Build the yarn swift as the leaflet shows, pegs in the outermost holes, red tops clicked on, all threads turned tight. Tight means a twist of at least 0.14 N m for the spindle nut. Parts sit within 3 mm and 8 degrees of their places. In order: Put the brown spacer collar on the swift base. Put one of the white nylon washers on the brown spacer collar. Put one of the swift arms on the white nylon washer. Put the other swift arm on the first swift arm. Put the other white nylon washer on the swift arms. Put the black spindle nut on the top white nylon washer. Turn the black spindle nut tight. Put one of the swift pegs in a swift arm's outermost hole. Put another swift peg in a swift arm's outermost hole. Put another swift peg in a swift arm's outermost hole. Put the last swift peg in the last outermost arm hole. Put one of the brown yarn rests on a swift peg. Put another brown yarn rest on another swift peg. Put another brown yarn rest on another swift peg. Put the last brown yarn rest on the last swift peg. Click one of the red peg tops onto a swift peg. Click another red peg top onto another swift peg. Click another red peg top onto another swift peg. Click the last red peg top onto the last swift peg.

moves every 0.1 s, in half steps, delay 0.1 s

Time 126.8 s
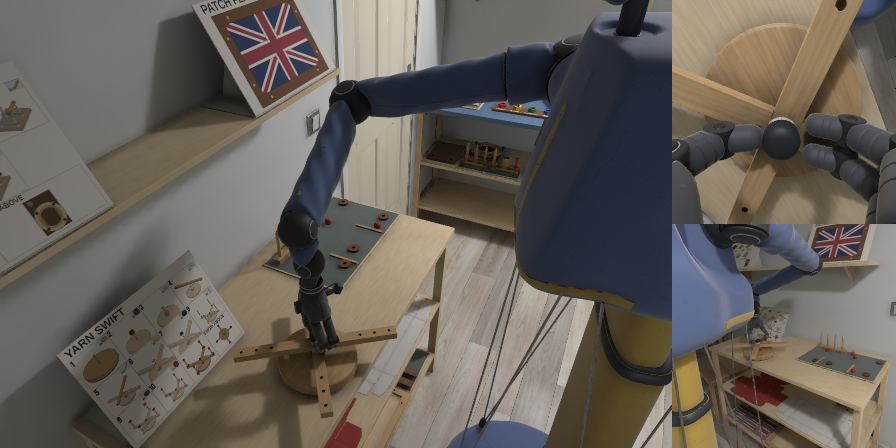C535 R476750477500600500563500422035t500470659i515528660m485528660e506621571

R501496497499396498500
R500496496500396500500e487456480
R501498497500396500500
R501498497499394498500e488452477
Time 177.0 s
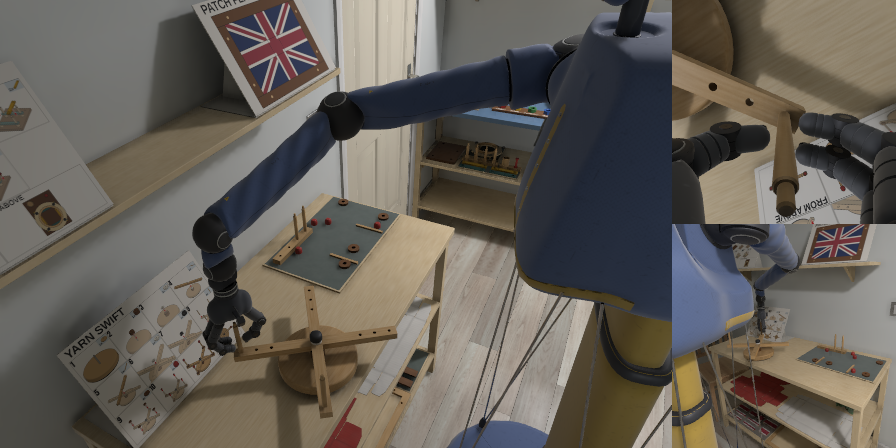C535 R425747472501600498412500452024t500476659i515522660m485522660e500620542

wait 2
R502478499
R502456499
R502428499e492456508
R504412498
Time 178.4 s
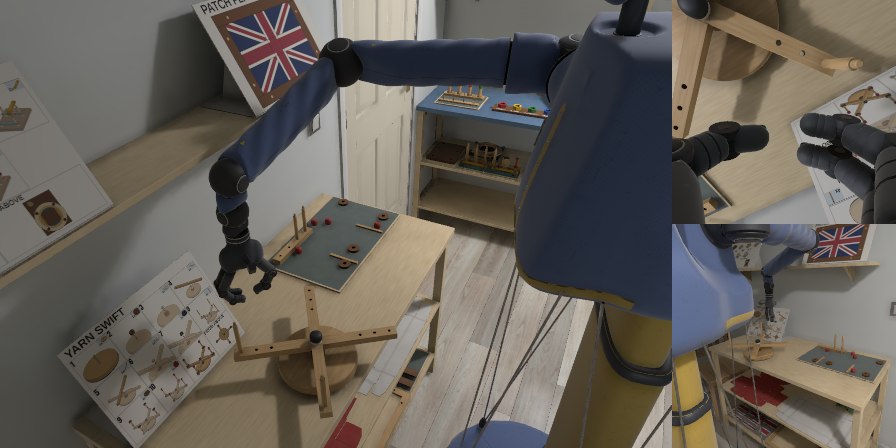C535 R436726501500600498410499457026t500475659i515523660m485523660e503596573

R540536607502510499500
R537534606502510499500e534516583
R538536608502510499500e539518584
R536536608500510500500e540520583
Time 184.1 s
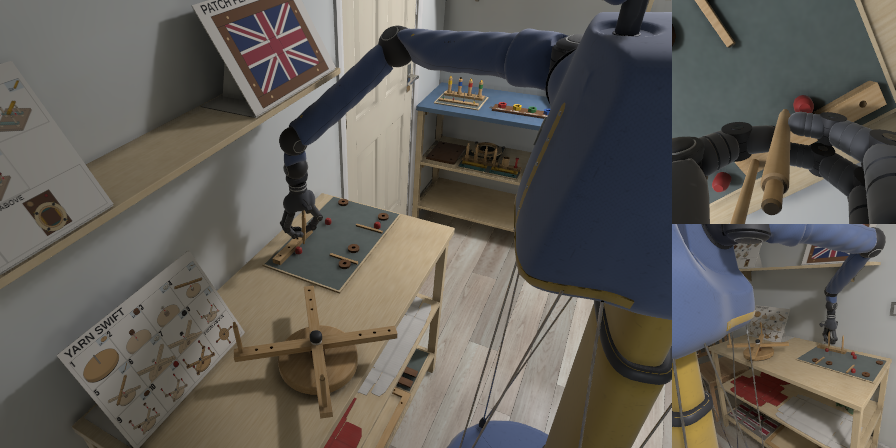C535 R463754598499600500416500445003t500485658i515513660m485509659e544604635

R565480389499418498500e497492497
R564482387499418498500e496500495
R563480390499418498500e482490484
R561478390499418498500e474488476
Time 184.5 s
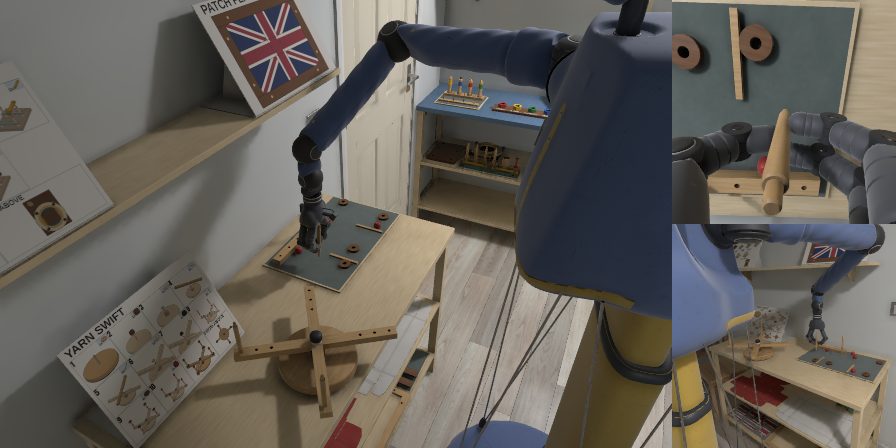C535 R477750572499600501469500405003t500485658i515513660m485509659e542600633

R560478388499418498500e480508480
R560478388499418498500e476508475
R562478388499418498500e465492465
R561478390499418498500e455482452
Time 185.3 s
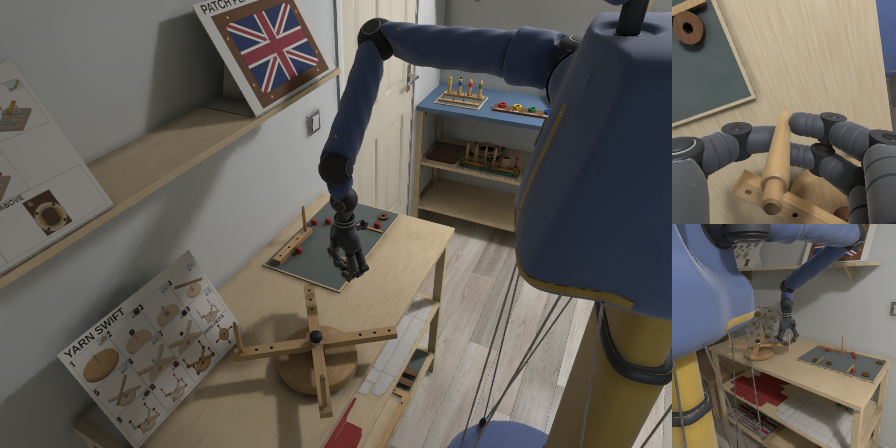C535 R502742527499600500577501437003t500485658i515513660m485509659e525595615

R562480388499418498500e442482416
R562482388499416498500
R561484390499418498500
R562486388499416498500
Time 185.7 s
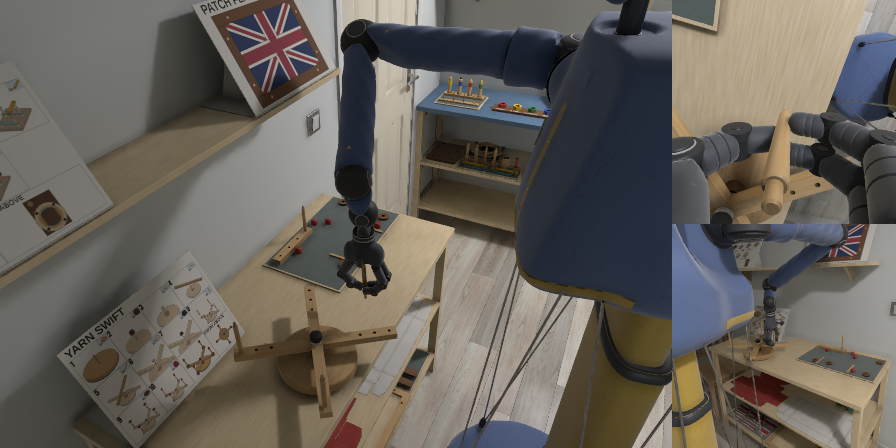C535 R513739506499600500599501485003t500485658i515513660m485509659e513592596

R561490390499418498500e450496391
R555494402499428498500
R544498420500442500500
R533502442500458500500
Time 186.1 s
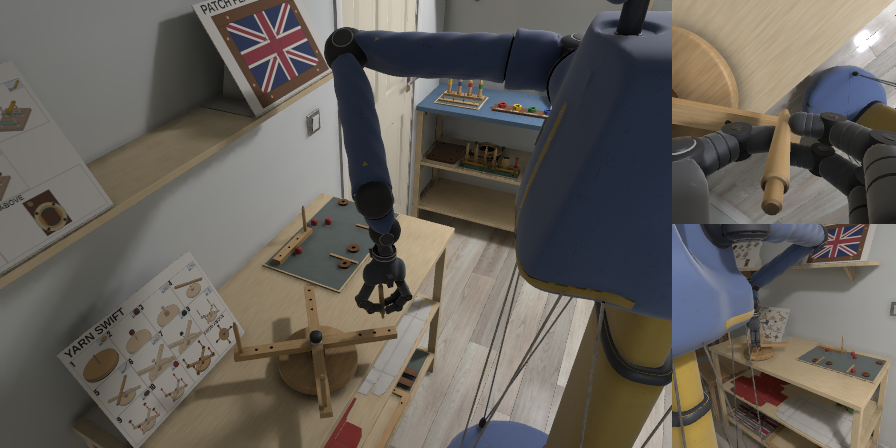C535 R525738485500600500592500540003t500485658i515513660m485509659e504592574

R523502462499472498500
R512500482499486498500
hold
hold
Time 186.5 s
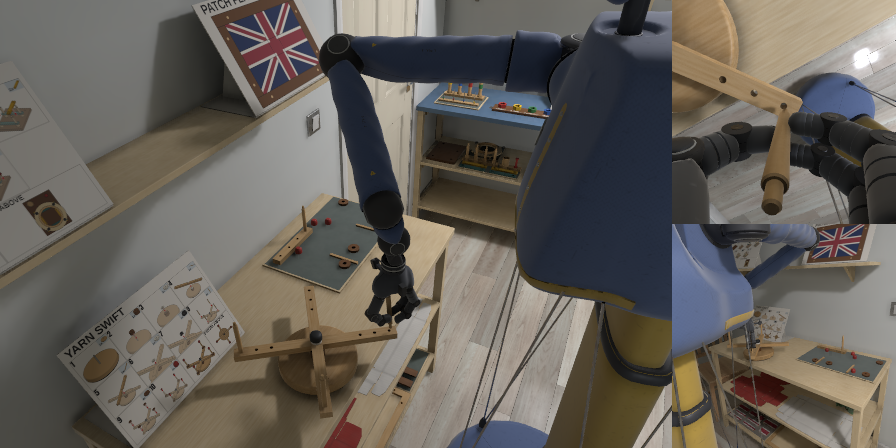C535 R527739482500600500588500548003t500485658i515513660m485509659e502593568

hold
hold
R500500496
hold
hold
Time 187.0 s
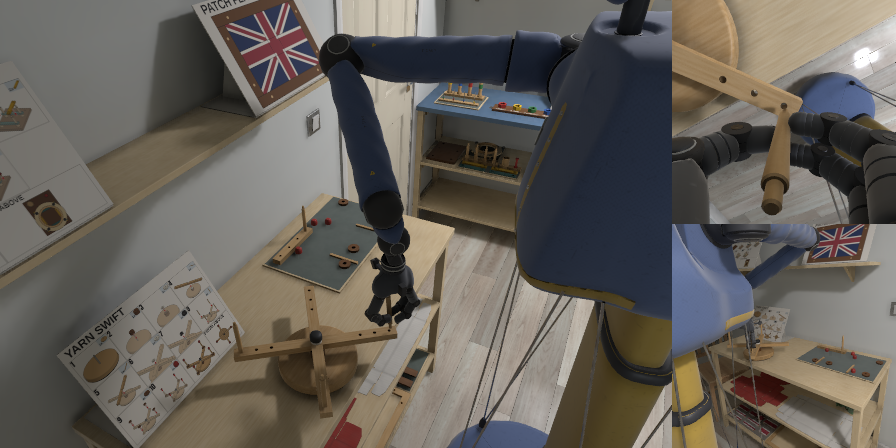C535 R527739481500600500588500548003t500485658i515513660m485509659e502593568

hold
R501506502501500508500
R501514502505500515500
hold
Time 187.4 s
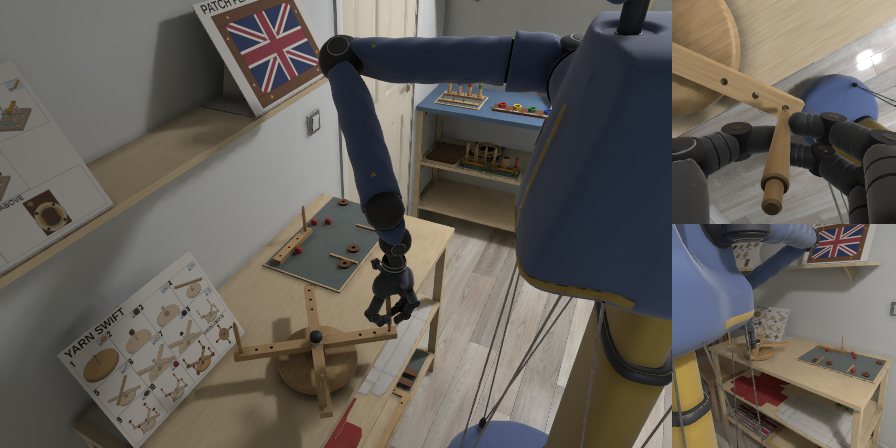C535 R527740482496600501588504548003t500485658i515513660m485509659e501594566

R501502497502500505500
hold
R502498499
Re498494501
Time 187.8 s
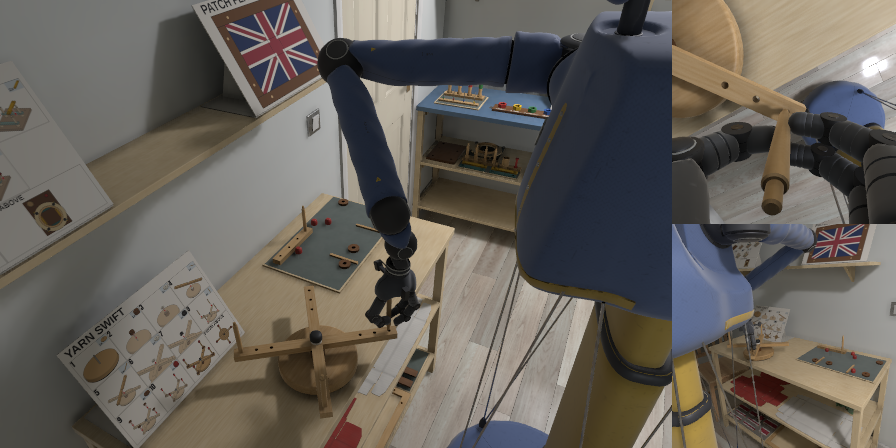C535 R527741482493600502588505548003t500485658i515513660m485509659e501594564

hold
R502500495
R502502495
R505506496
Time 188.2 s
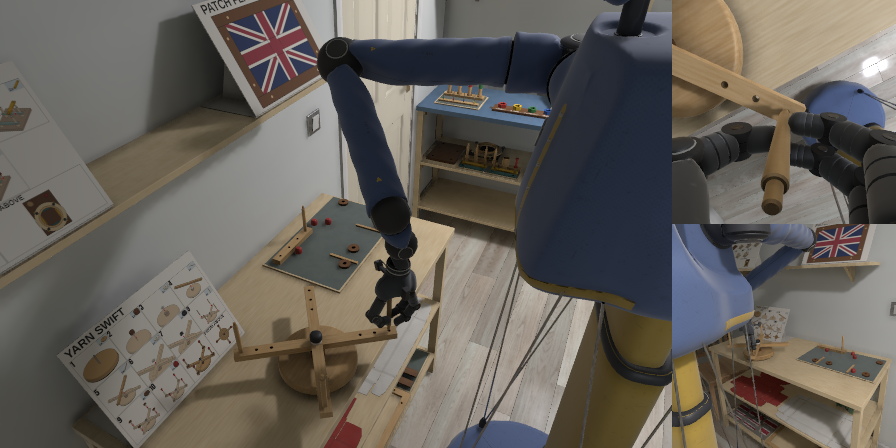C535 R527741482493600502588505548003t500485658i515513660m485509659e501594563

R505508496
R503510497
R501512497
R502514499
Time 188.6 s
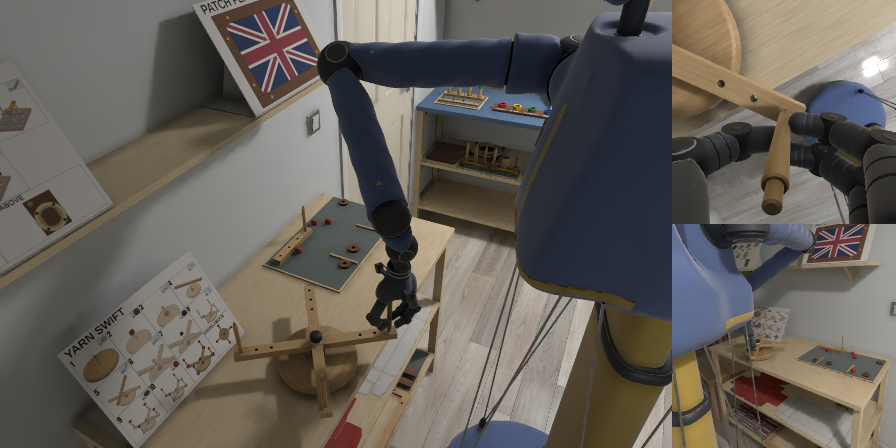C535 R527744482493600502588505548003t500485658i515513660m485509659e501596563

R502514499
R501512497
R501508497
R501504497
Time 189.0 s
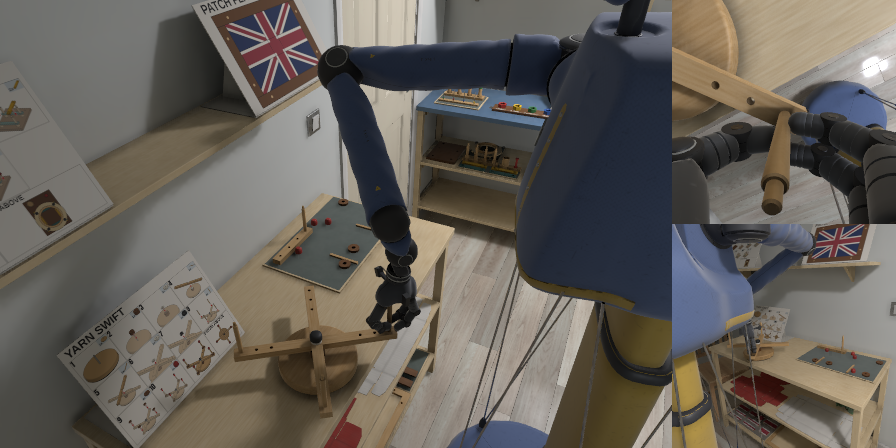C535 R527747482493600502588505548003t500485658i515513660m485509659e501599563

hold
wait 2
Rt500501500i500498499
Rt500501500i500499500
Rt500498500i500502500m500502500
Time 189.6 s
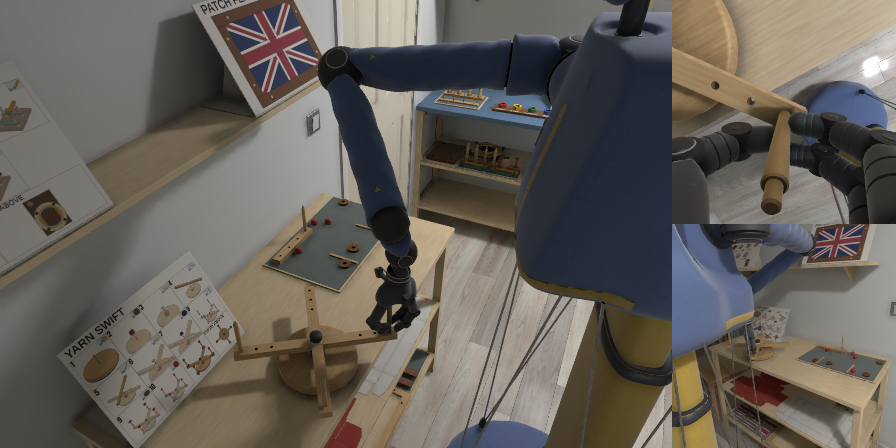C535 R527747482493600502588505548004t500485659i515513660m485509659e501599563

Rt500497500i500503500m500503500
Rt500495500i500504500m500505500
Rt500492500i500508500m500511500
Rm500511501
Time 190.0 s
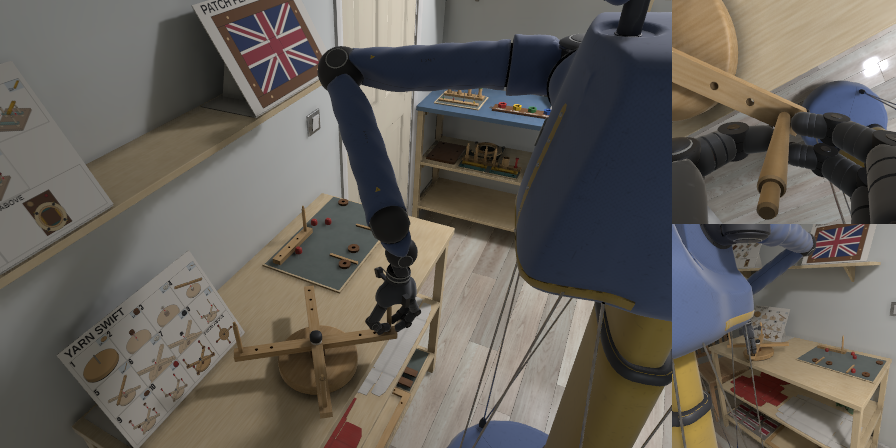C535 R527747482493600502588505548013t500480659i515517661m485513659e501599563

Rt500496500
hold
Rm500502500
hold
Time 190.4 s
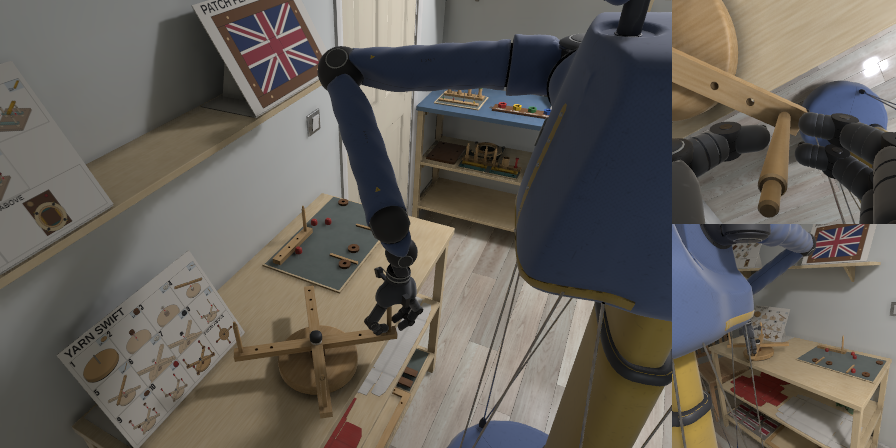C535 R527747482493600502588505548024t500476659i515522661m485522660e501599563

hold
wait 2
R501478497
R501456497
R501430497
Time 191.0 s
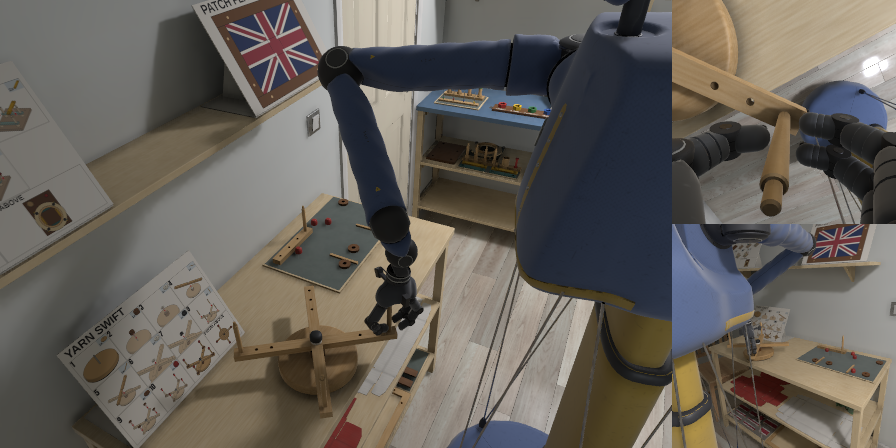C535 R527743482493600502588505548024t500476659i515522661m485522660e501596564

R503412497e504426509
R500390496e507404512
R498388505500502500500t500499500i500501500m500501500e515400529
R481428547499510498500e528434569
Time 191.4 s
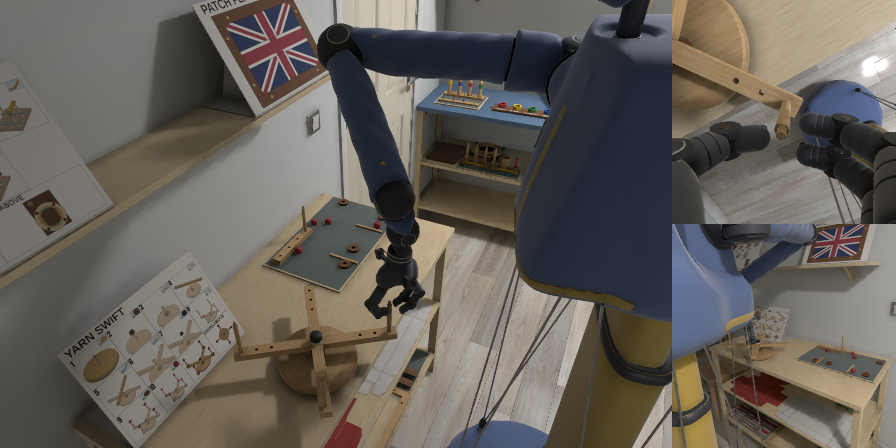C535 R527722482492600501588506548024t500476659i515522661m485522660e502577566

R467482589499522498500i500501499
R456516613497532497500
R454522620497540499500
R455524618497546499500e560512627
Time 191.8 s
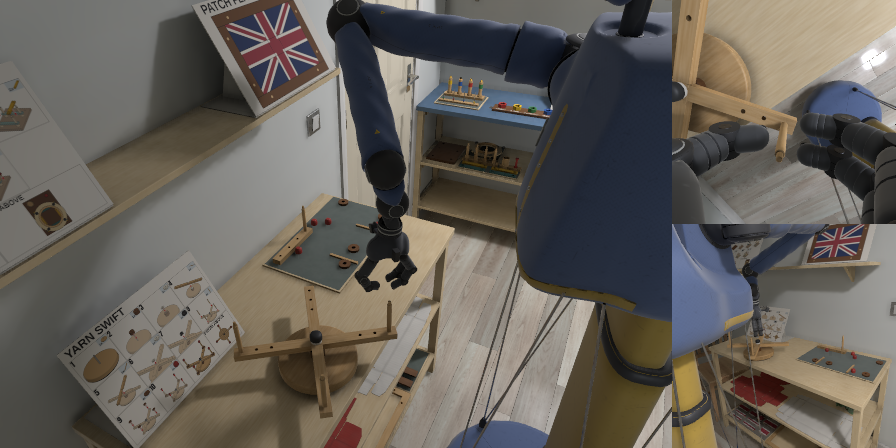C535 R519721500494600501595505532026t500475659i515523660m485523660e512576591

R458526610497550499500
R457526606497554499500
R458526610498558501500
R456526613498560501500e570520596
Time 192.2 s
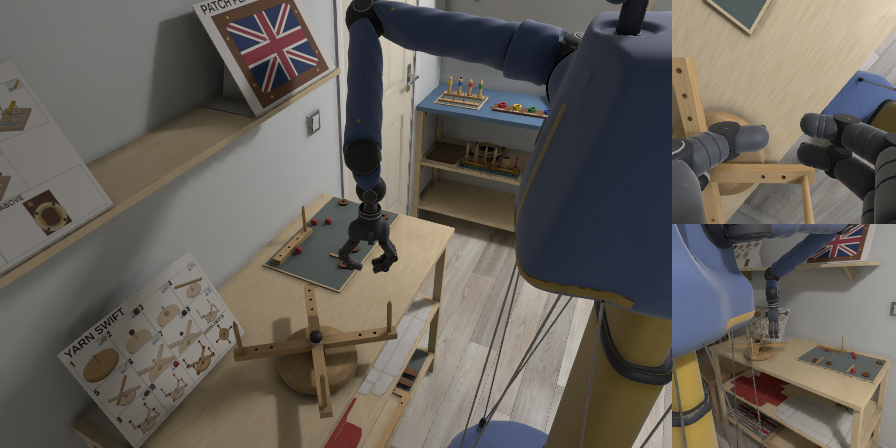C535 R509728527496600501599504489026t500475659i515523660m485523660e526580614

R456528613498562501500e567518584
R457528611499564498500
R456526609500564500500
R456528609498566501500e572556575
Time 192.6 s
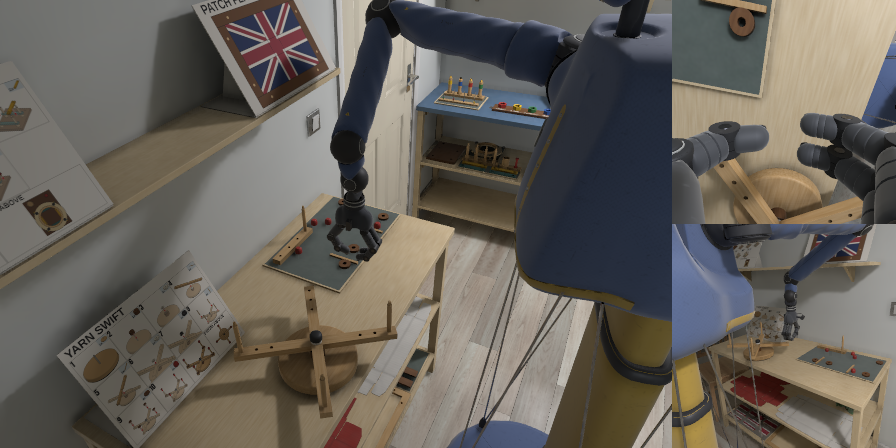C535 R500734552497600501584503446026t500475659i515523660m485523660e539584630

R459530610498566501500e576566574
R458532614500566500500e562552558
R457532611500564500500e548532540
R456530609500560500500
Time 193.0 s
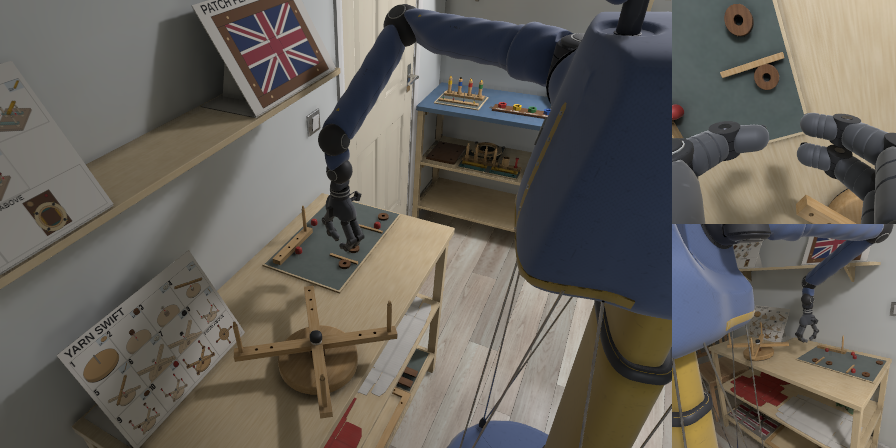C535 R492740573498600500555501416026t500475659i515523660m485523660e552594642

R458530608500558500500
R457532611500556500500
R457532611501554502500e522530515
R457536611503550501500e511534506
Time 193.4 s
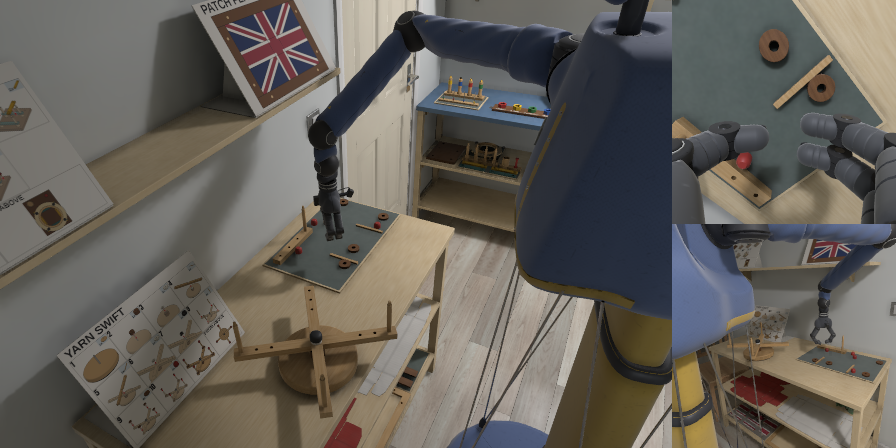C535 R481749599499600499512500401026t500475659i515523660m485523660e558600646

R457536606502544499500e501534497
R464534592500534500500e498530495
R471530574501526502500e495530493
R481524547503516501500
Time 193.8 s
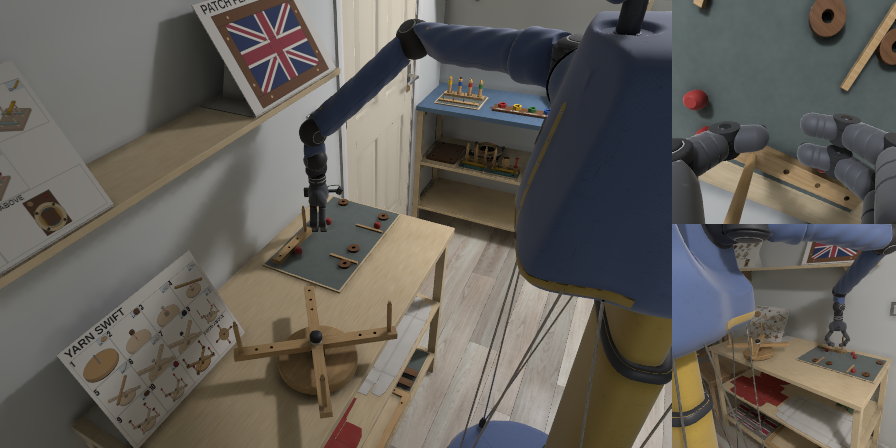C535 R474757619500600499485499401026t500475659i515523660m485523660e558606646

R488518527503510501500
R496508511
R501502502
hold
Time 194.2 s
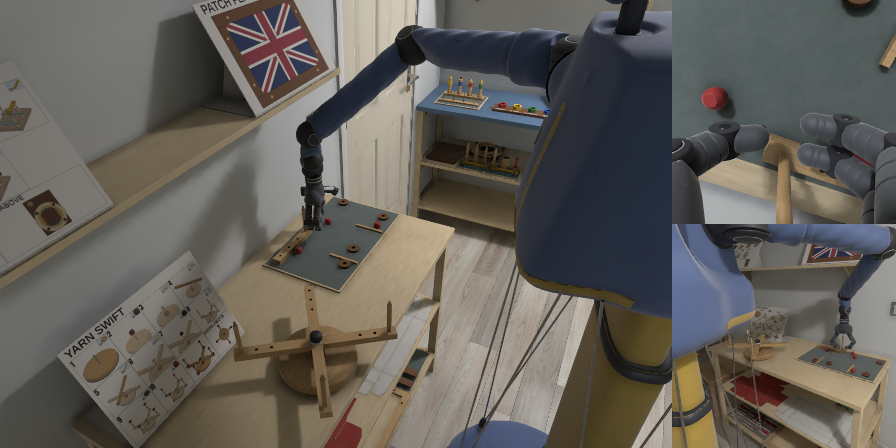C535 R472760623500600500480500402026t500475659i515523660m485523660e558608645

hold
R483500496
R466506497
R454508500
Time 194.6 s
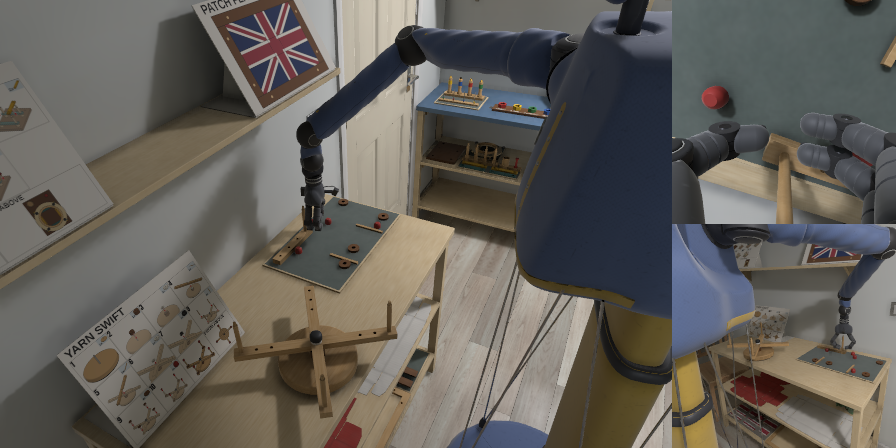C535 R468760623500600500481500402026t500475659i515523660m485523660e555609643

R456506504
R460502504
R469500505
R481500502
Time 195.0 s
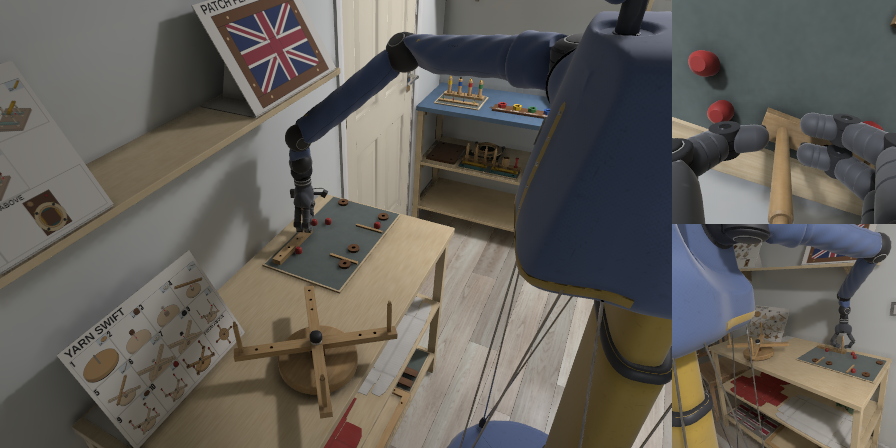C535 R460762625501600500481500402026t500475659i515523660m485523660e549612637

R487498501
R494498501
R495496498t500505500i500496500m500496500
Rt500506500m500495500
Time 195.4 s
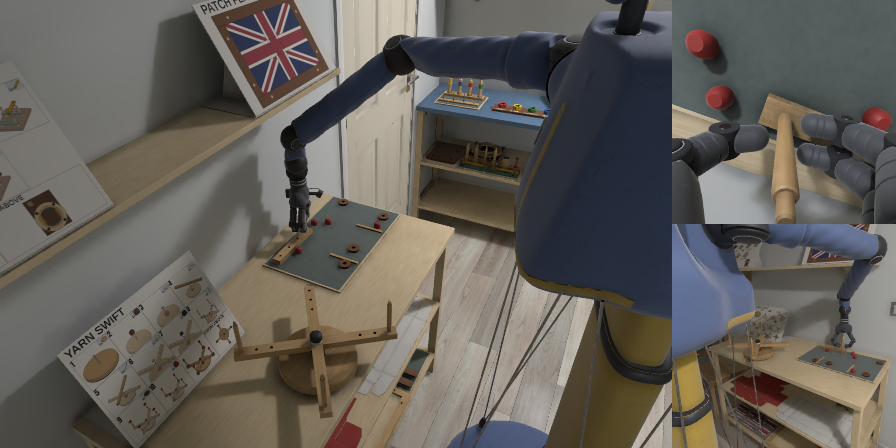C535 R458762625500600500481500402026t500475659i515523660m485523660e547613636

Ri500495500m500495500
Rt500503500i500495500m500495500
Rt500503500i500495500m500495500
Ri500495500m500495500
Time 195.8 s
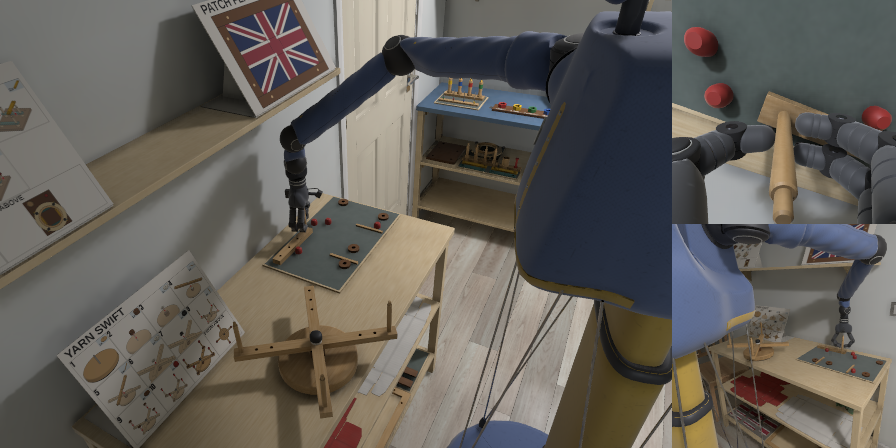C535 R457762625500600500481500402013t500481659i515517660m485517660e547613636

Rt500503500i500495500m500495500
Rt500504500i500495500m500495500
Rt500504500i500495500m500495500
Rt500499500i500501500m500495500
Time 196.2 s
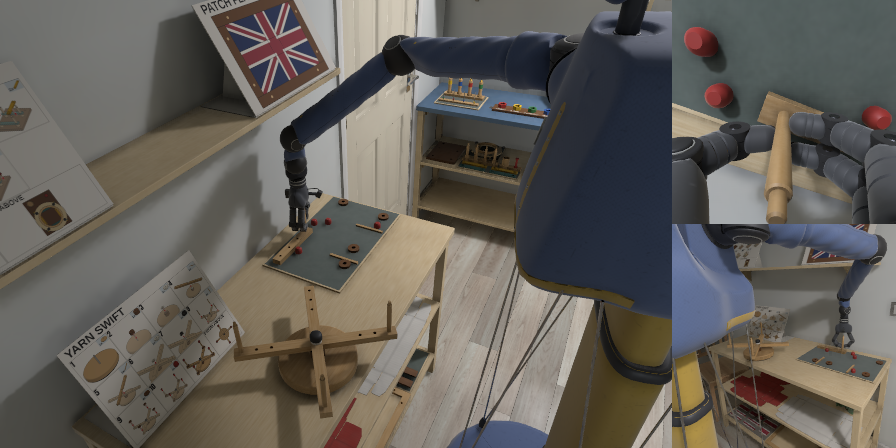C535 R457762625500600500481500402005t500485659i515513660m485511660e547613636

Rt500500498i500499499m500500499
Rt500502498i500498498m500500499
hold
Ri500497499
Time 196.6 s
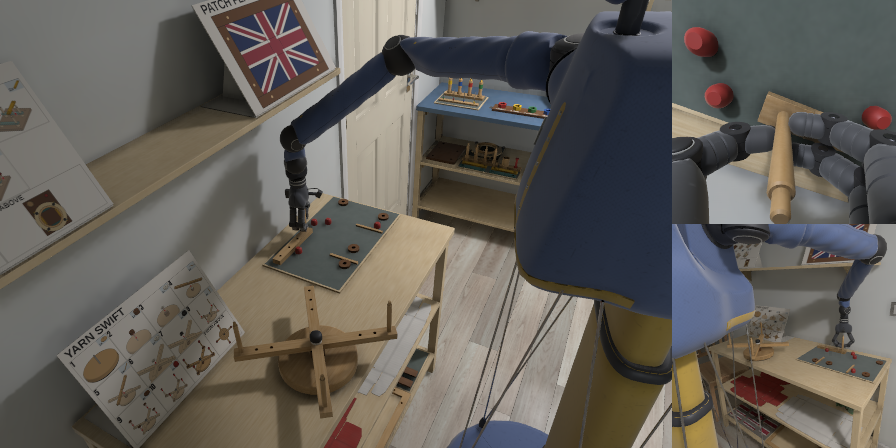C535 R457762625500600500481500402004t500485658i515513660m485510659e547613636

hold
Rm500499500
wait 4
R504496498
hold
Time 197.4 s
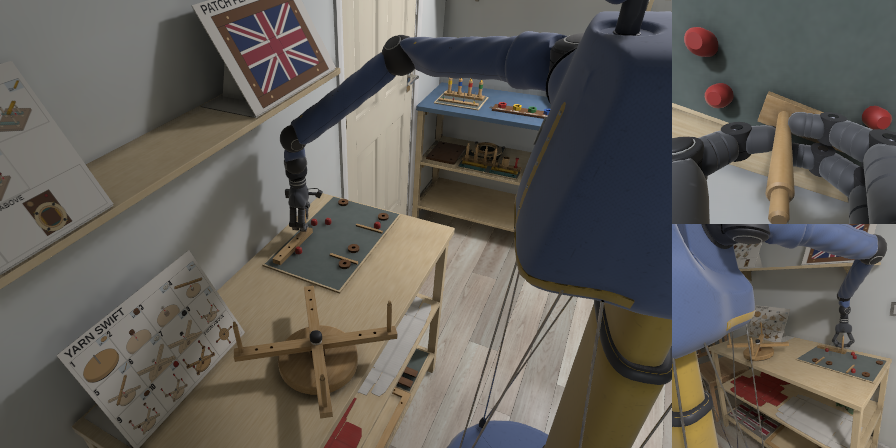C535 R458762625500600500481500402004t500485658i515513660m485509659e547613636

hold
R501496497
hold
R501490497
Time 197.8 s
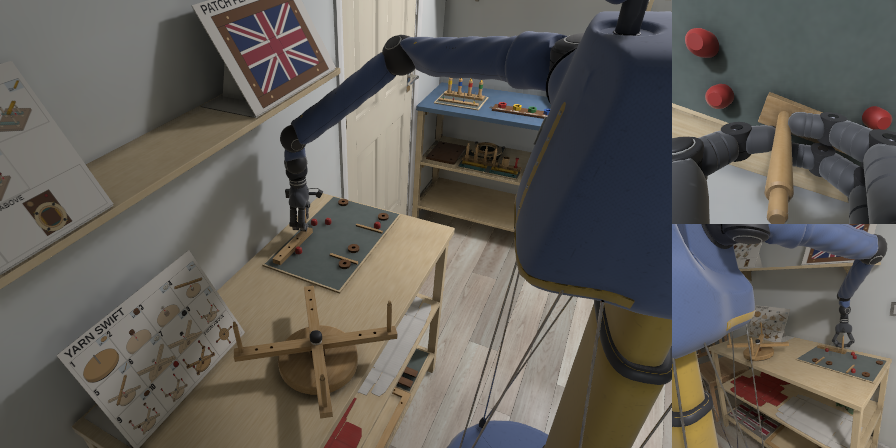C535 R458762625500600500481500402004t500485658i515513660m485509659e547613636

R501482497
R503472497e496488500
R503466492e498482501
R507468475500502500500e498488501
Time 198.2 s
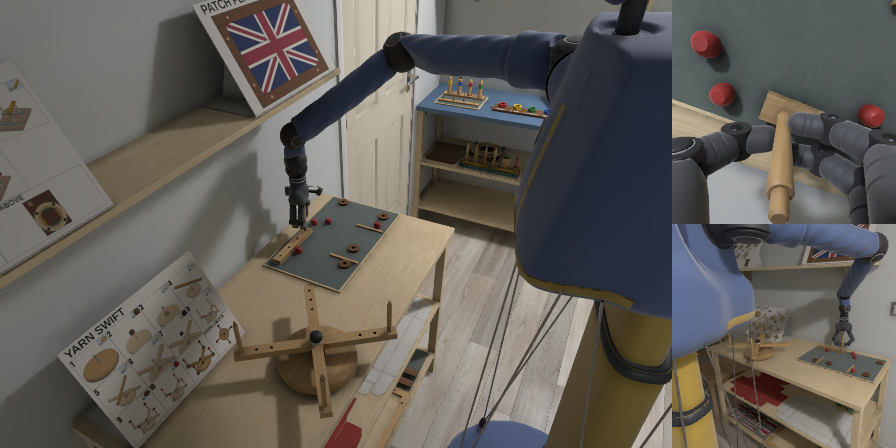C535 R458758625500600500481500402004t500485658i515513660m485509659e548609637

R513480444e497498497
R521490414e492500492
R524490389500502500500
R523486379
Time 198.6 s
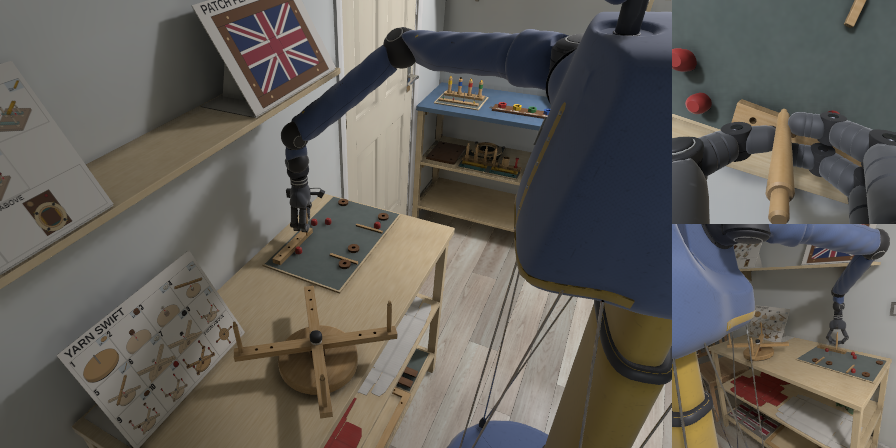C535 R461755606499600500479500402004t500485658i515513660m485509659e548607637

R525482373499502498500
R522476375499502498500e472500475
R516472373e467496471
R513466374500502500500e463496466
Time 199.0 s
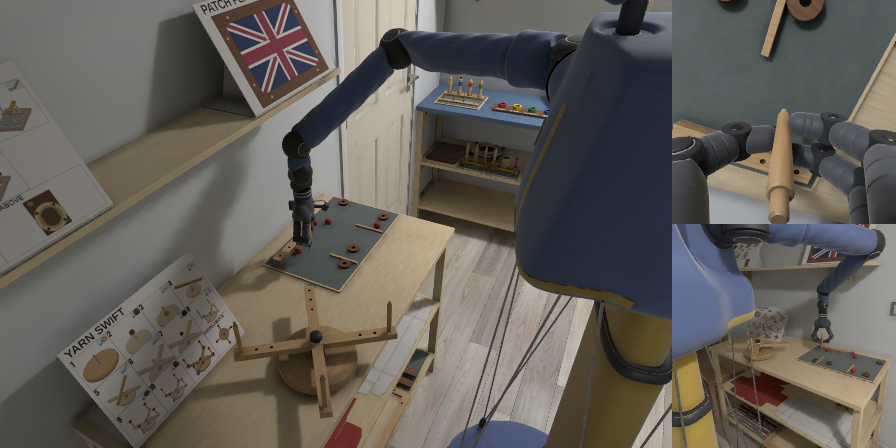C535 R465750580500600500478500402004t500485658i515513660m485509659e543607633

R512462377e462496462
R509460376e457492457
R507462377499500498500e455498452
R507462377e453496448
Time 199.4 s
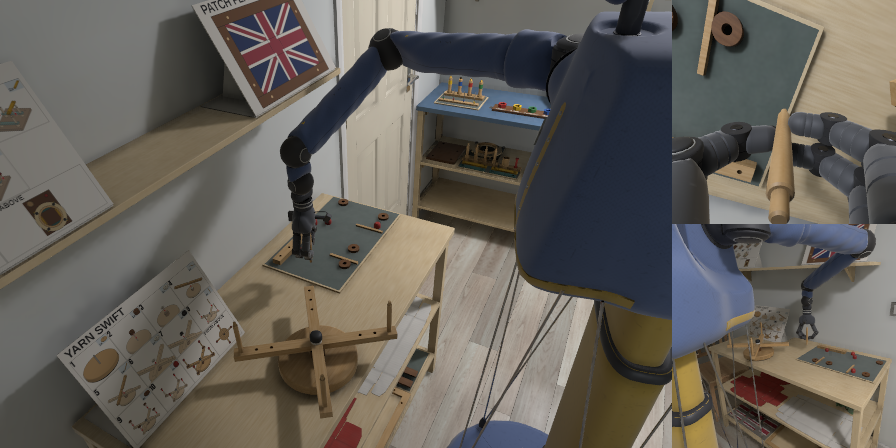C535 R467742555499600500477500403004t500485658i515513660m485509659e534605625

R509466376499502498500e450498441
R510472382e452500440
R508482398
R507492421i500496499
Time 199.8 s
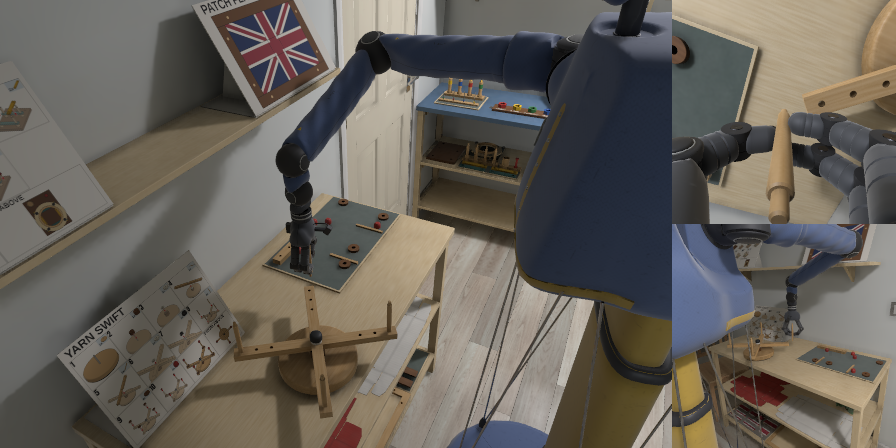C535 R468738534500600500476500403004t500485658i515513660m485509659e524604613

R505498446
R503500468
hold
hold
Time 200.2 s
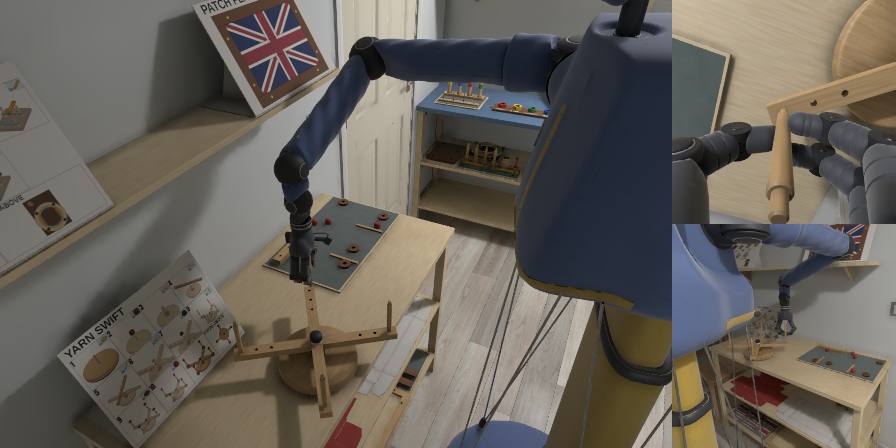C535 R468738527500600500476500403004t500484659i515512660m485509659e521606609

hold
R497504497502500499500
R493510494504500498500
R495508493
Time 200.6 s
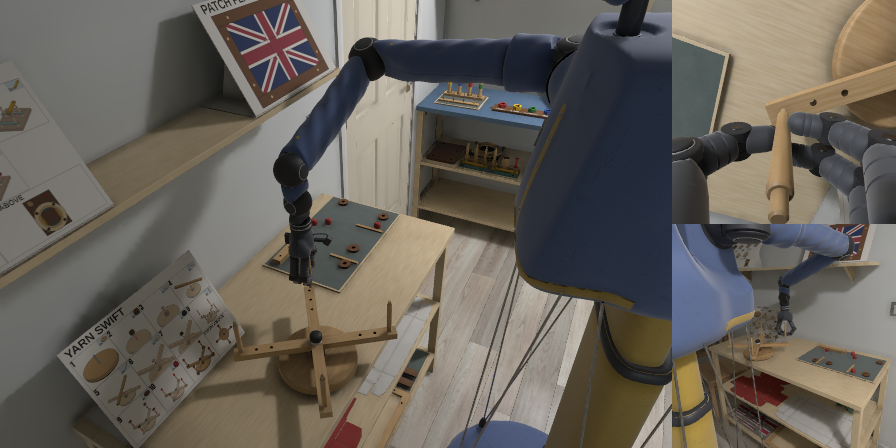C535 R468740526501600501476501403004t500484659i515512660m485509659e520607607

R498502496
R500502500
R502504499
R501502497
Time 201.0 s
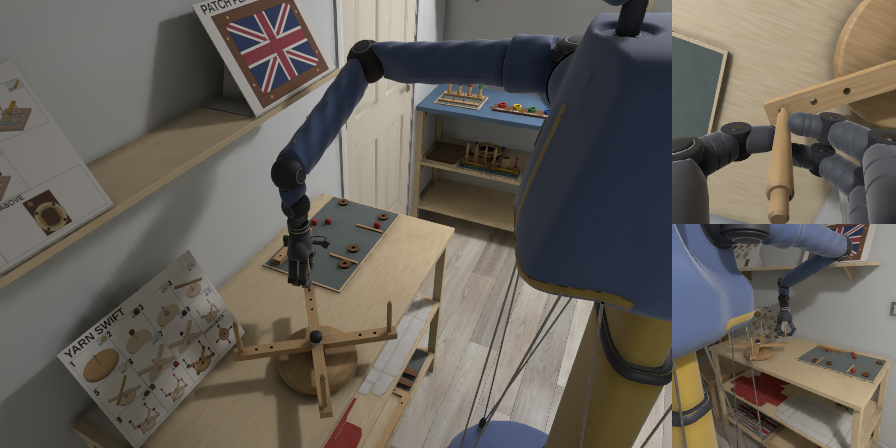C535 R467741527501600501476501403004t500484659i515512660m485509659e520608606

hold
hold
hold
R501500497
R499504498
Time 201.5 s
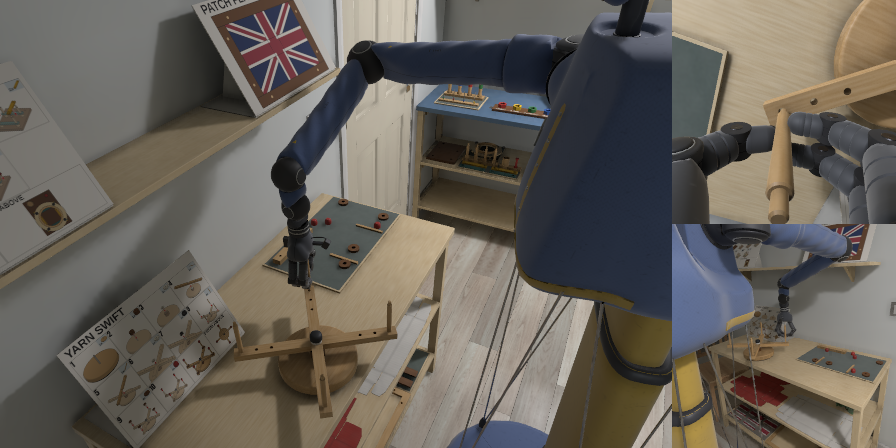C535 R467741526501600501476501403004t500484659i515512660m485509659e520608606

R497508499
R497508499
R501510497
R503514497
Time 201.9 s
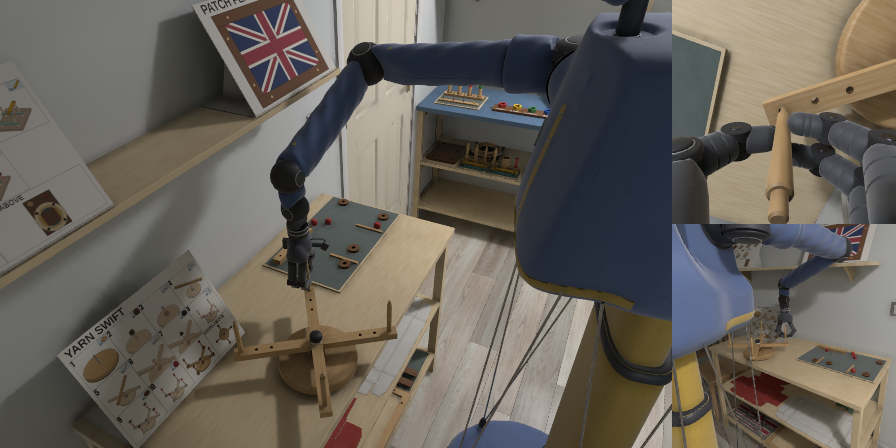C535 R466743527501600501476501403004t500484659i515512660m485509659e520609606

R503514497
R503512497
R503510497
R503508497
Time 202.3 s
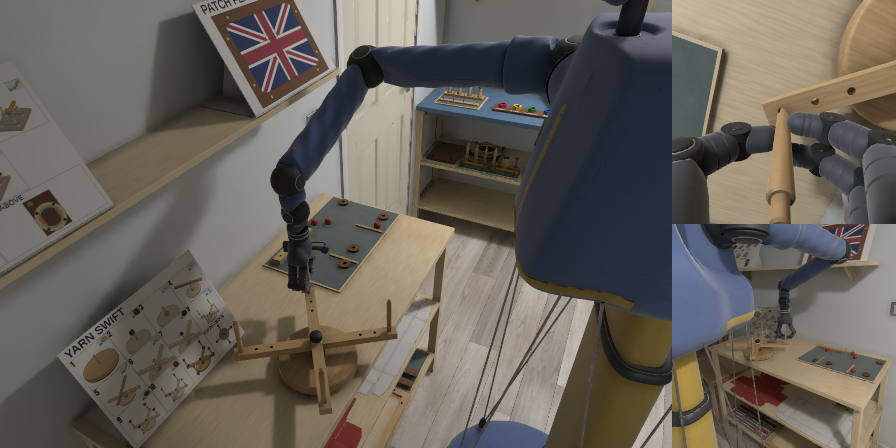C535 R467746526501600501476501403004t500484659i515512660m485509659e520611605

hold
hold
hold
R502484499
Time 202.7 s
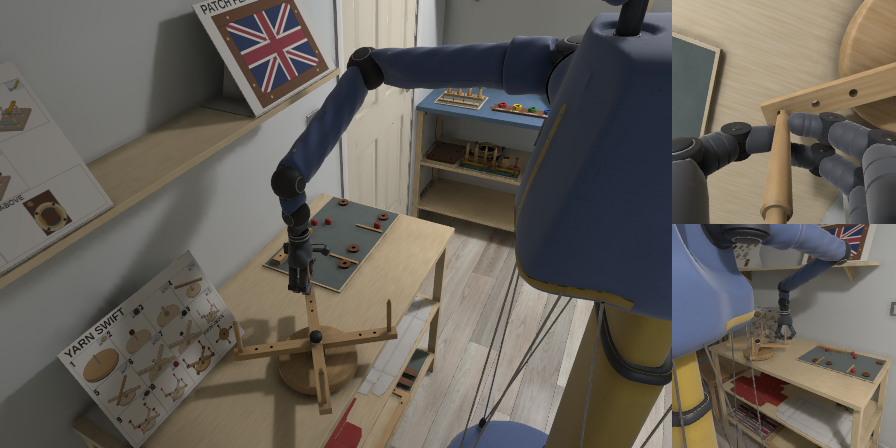C535 R467747526501600501476501403004t500484659i515512660m485509659e520612605

R500470500e499480503
R499460498
R500460496
R503474497
